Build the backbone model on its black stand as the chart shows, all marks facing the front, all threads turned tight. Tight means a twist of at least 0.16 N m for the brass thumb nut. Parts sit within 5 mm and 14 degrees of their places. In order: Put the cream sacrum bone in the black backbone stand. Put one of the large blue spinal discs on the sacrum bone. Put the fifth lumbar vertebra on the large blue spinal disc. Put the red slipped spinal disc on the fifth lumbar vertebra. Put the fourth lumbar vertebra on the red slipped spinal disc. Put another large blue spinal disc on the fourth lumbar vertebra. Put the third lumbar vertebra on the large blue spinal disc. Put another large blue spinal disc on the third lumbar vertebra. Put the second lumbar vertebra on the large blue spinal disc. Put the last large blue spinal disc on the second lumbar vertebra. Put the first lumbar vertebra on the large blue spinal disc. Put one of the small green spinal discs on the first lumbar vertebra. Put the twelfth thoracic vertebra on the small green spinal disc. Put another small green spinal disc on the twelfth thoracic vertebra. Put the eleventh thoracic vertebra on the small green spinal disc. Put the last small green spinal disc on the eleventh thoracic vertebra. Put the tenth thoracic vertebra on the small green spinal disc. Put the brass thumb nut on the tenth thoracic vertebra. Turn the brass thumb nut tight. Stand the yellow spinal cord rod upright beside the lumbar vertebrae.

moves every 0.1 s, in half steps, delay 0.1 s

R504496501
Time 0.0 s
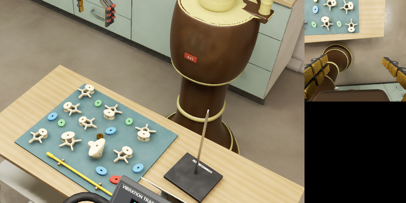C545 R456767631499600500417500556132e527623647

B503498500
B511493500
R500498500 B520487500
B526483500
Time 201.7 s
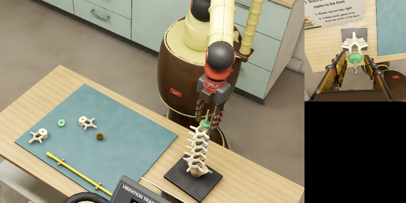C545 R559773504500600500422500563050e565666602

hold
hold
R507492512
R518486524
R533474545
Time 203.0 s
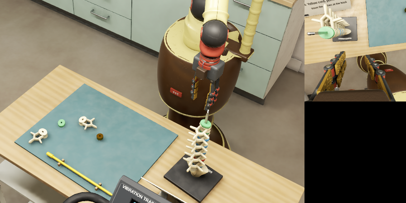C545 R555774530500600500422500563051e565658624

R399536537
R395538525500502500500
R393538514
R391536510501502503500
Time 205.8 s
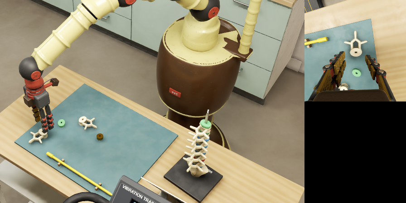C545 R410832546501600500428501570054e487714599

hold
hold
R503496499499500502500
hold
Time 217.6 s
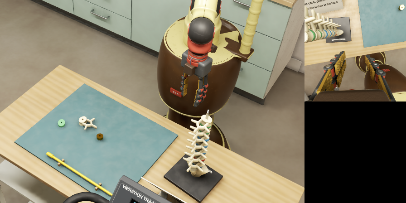C545 R544777537501600500425501567052e562658627

R398542529501516503500
R395542525501518503500
R395540522499518502500
R395540522499518502500
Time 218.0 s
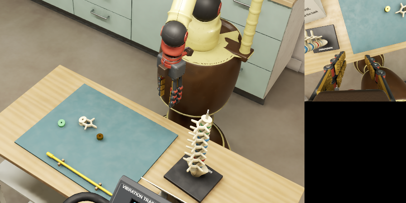C545 R526785542501600500432500573052e557660625

R393540521501518503500
R395540522501518503500
R393540521501518503500
R395540522499518502500
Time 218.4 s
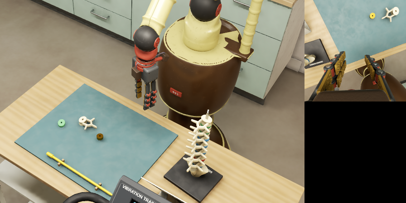C545 R502795547501600500443501582052e545665618

R395542522501518503500
R395542522501520503500
R393542521501520503500
R393540521499518502500
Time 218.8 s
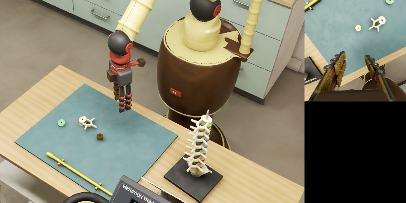C545 R484803550501600500453500588052e535669614

R393540521499518502500
R394540520501518503500
R396542521501518503500
R396542521499518504500
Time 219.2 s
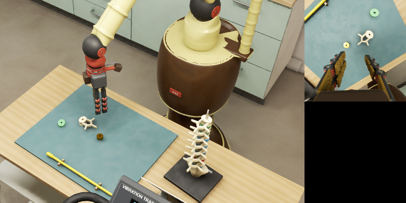C545 R459813555501600500466500594052e518680610

R394542520499518504500
R394540520501518503500
R397542519499518502500
R410550518499518502500
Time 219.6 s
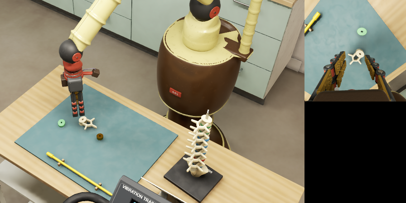C545 R441821558501600501477500597052e507688608

R427556512501518503500
R457550508501514503500
R483536501499508504500
R498516499498504503500
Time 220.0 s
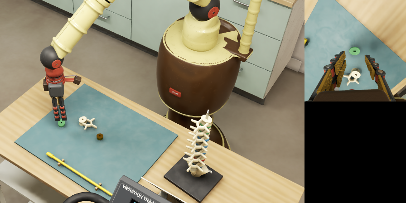C545 R425833561501600500489500599052e495700607

hold
hold
hold
hold
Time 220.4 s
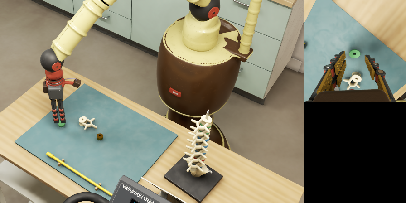C545 R425834561500600500490500600052e494700607

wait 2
R506496499
hold
R506496499
R503496499
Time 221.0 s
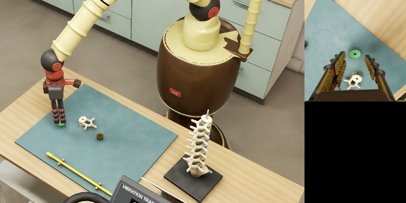C545 R425834561500600500490500600052e495700607

hold
hold
R502508501502502501500
R503520502
R504536501500502500500
